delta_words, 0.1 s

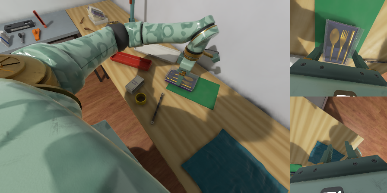R 430 247 -232, -1 100 0, -18 0 -98, 40. L 183 385 348, -1 100 0, -52 -1 -86, 86. Base. Camera 422, 0 86 52, 100 0 0

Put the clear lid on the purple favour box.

R right 0 L down 5 close 3 B500500500
